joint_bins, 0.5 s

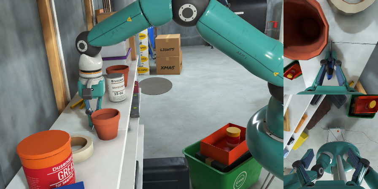R joints -52 31 69 -12 96 52, 364 73 1162, 0 0 -100, 0 -100 0, 96. L joints 33 32 71 -20 63 -69, 486 540 917, 5 5 -100, 67 74 7, 4. Torso joints 503. Camera -175 921 1257, 71 -62 -34, -68 -73 -7

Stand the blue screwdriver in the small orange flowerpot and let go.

128 128 128 128 128 128 255 127 127 125 126 132 129 0 128
